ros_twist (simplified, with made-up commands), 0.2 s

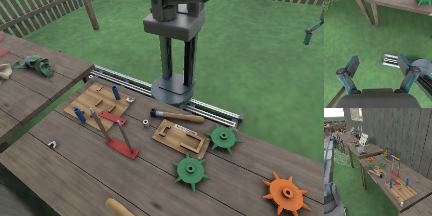R 297 834 1058, 32 11 -94, 24 -97 -3, 96. Base. Camera 1124 645 1465, -53 -38 -76, -51 86 -7

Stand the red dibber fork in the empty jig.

twist: {linear: {x: 0.066, y: -0.078, z: -0.008}, angular: {x: -0.01, y: 0.09, z: -0.39}}
gripper: {position: 0.056}
cmd_vel: {linear: {x: 0.000, y: 0.000}, angular: {z: 0.00}}
